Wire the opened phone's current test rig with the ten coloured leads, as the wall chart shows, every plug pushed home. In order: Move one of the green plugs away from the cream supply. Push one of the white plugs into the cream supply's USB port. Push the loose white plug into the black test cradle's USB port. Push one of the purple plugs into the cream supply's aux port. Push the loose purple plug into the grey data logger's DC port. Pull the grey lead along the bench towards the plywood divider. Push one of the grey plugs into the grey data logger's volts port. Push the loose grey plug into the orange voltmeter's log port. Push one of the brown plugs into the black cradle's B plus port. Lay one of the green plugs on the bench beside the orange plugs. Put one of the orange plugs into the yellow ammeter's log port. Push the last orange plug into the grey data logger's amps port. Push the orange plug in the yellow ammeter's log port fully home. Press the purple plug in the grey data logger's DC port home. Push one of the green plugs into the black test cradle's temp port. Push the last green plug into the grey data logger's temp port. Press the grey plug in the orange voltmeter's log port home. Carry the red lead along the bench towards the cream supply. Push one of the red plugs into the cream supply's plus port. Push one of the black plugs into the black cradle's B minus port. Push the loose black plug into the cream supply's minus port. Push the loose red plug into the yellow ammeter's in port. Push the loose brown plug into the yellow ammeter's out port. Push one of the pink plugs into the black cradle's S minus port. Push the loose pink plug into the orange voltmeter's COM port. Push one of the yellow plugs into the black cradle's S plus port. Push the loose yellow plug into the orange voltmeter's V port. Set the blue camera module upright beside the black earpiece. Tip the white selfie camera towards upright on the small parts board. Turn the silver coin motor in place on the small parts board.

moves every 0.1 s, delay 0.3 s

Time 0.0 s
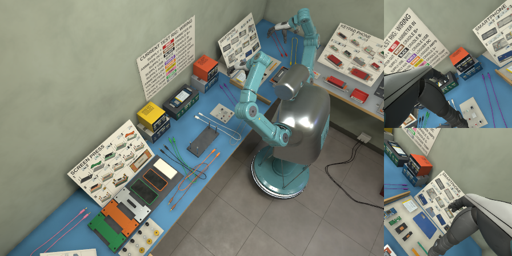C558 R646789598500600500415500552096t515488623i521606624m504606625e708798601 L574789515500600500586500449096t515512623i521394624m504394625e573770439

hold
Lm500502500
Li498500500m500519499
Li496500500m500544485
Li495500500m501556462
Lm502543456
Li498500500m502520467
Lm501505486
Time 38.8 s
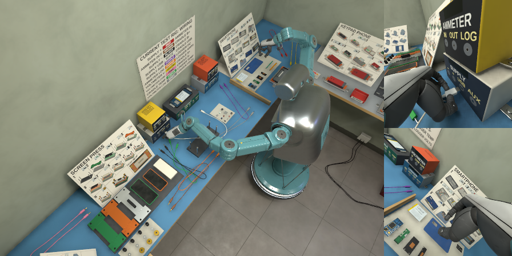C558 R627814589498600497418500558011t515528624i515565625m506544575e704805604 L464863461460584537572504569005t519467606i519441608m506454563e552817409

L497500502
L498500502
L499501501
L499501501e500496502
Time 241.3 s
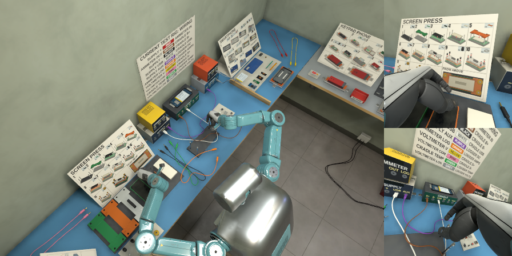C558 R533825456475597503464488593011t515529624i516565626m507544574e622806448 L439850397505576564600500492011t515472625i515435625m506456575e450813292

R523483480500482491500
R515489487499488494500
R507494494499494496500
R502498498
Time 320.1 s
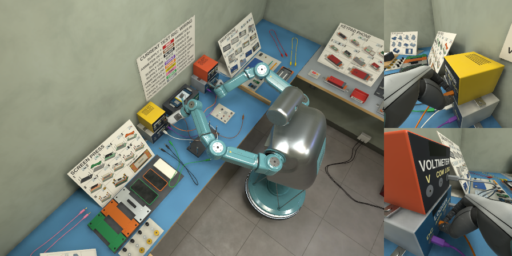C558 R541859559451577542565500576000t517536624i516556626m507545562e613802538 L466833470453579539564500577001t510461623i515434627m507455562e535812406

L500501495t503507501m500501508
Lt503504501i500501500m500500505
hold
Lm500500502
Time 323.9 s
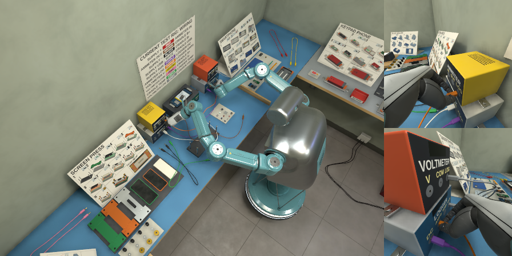C558 R541859559451577542565500576000t517536624i516556626m507545562e613802538 L466834468453579539564500577000t512461623i516441625m506456563e535812405

hold
Lt508478490i505526488
hold
R497502502t503514495i503483493 L498503504t504488496i502514495
R501501501t500501500i500499500 L501502500t499500500i500501500
R502501500t500499500i500501500 L502502497t500501500i500499500
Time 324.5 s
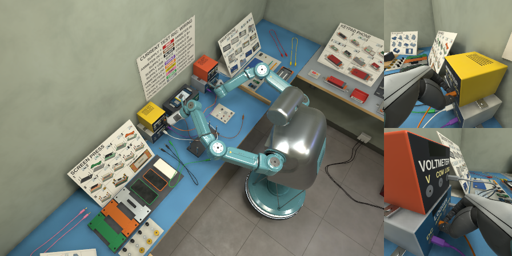C558 R541859559451577542565500576000t517536624i516556626m507545562e613802538 L465834469453579539564500577000t512460623i516441625m506455562e535812406

R502501500t500499500i500502500 Lt500502500i500499500
R503498498t500499499i500502499 L503499497t500502500i500498500
R506492495t500499499i500503499 L506492495t500502500i500498500
R505486487t499494500i499508500m500499504 L513485489499503500500t501507500i500495499m500501504
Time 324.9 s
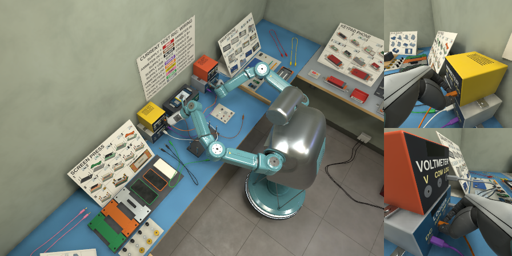C558 R542859559451576542565500576003t517533624i516557626m507545562e613801539 L466834468453579540565500576001t512463623i516439626m506455562e534812404

R499483478t498494500 L520481482497507499500t502507501i500496500
R493487474t498496500m500499508 L526483476494512498500t502506501i499498500m500501508
R490494479t499499500m499500505 L530487473491517498500m500500505
R492498486 L535490470488522498500t501502500i500501500
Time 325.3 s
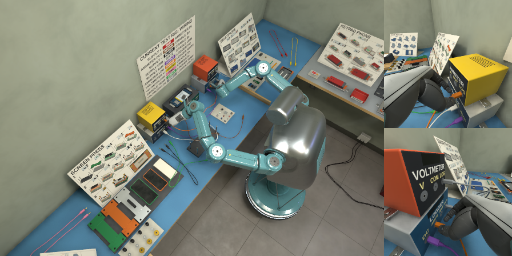C558 R543854553450576542565500576010t517529624i515564625m507544565e614798538 L471829464455580540568501573008t513468624i516435625m506456565e534810397

Rm500500502 L539490466486526497500m500500502
Rm500500502 L542489463485528496500m500500502
Rm500500502 L544489463485528496500m500500502
Rm500500502 L544489463485528496500m500500502
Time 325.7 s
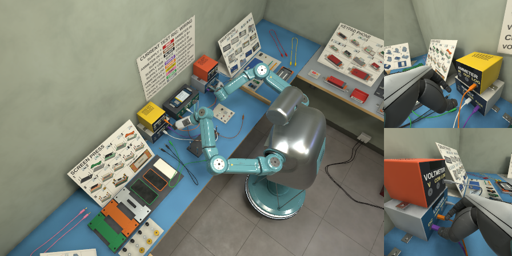C558 R540852547451576542565500576012t516528624i515566626m506544570e610798533 L486824451469587539587509549011t515471624i515434625m507456570e535808377

Rm500500502 L544489463485528496500m500500502
Rm500500502 L544489463485528496500m500500502
L544489464485528496500
L542490465486527496500e519499471
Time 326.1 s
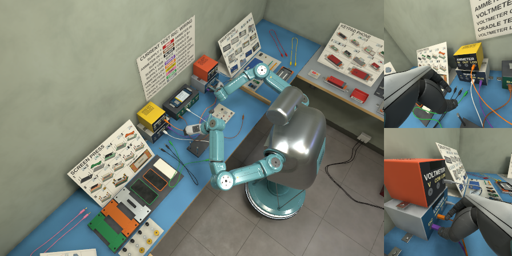C558 R540852547451576542565500576012t516528624i515566626m506543573e610798533 L505820435486595528599512509011t515472624i515434625m507456572e541807357

L539491468487525496500e517499476
L532492474489521497500e513498484
L522495482492515497500
L513497490495509498500
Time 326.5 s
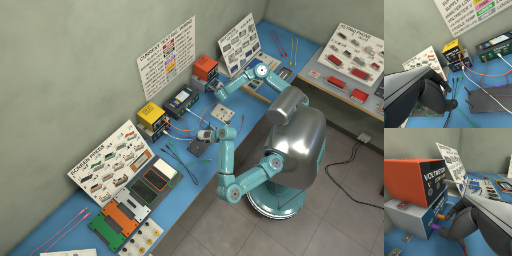C558 R540852547451576542565500576012t516528624i515566626m506543574e610798533 L523816420498599511595505470011t515472624i515435625m507456574e548807345

hold
L501499499
hold
hold
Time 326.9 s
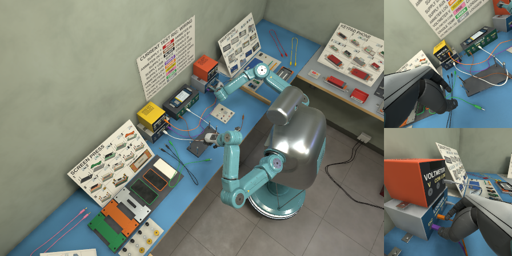C558 R540852547451576542565500576012t516528624i515566626m506543574e610798533 L530814414501600503590501455011t515472624i515435625m507456574e551807342

hold
hold
L501499500
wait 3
R501500499
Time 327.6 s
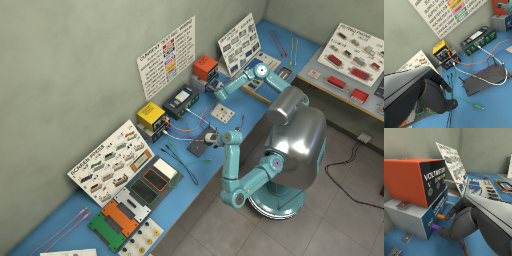C558 R540852547451576542565500576012t516528624i515566626m506543574e610798533 L530814414501600503590500456011t515472624i515435625m507456574e551807342

R502500498
R502500498
hold
R498503501
R496506503
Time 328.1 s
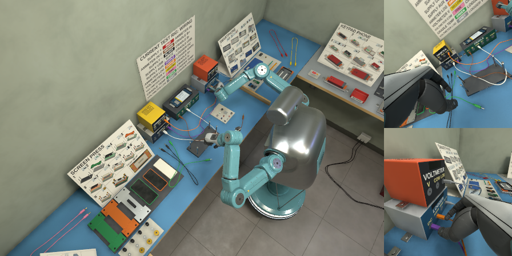C558 R541852546451576542565500576012t516528624i515566626m506543574e611798533 L530814414501600503590500456011t515472624i515435625m507456574e551807342

R495509504
R495510505
R494510505
R494510505
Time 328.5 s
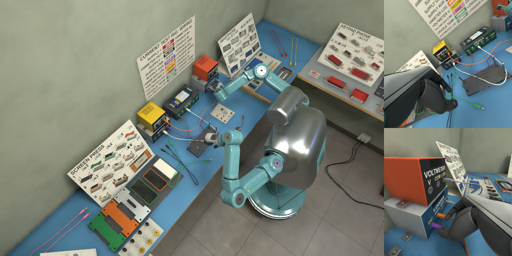C558 R539855548451576542565500576012t516528624i515566626m506543574e610799533 L530814414501600503590500456011t515472624i515435625m507456574e551807342

R495510505
R496508504
R497504502
hold
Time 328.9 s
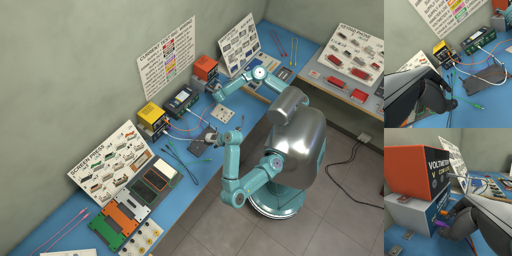C558 R537859550451576542565500576012t516528624i515566626m506543574e608802533 L530814414501600503590500456011t515472624i515435625m507456574e551807342

R500500500
hold
Rt499502500i500497500
Rt499504500i500494500
Rt500504500
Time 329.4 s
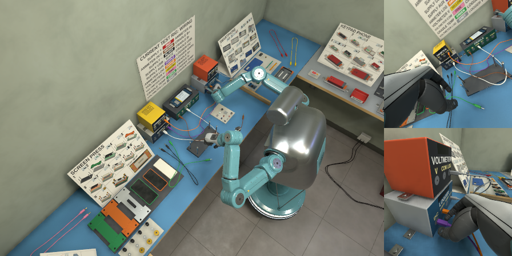C558 R536860550451576542565500576011t516528624i515566626m506543574e608803532 L530814414501600503590500456011t515472624i515435625m507456574e551807342

Rt500504500i501494500
Rt500504500i501494500
Ri501494500
Rt500504500i500499499
Rt500501500i500497499
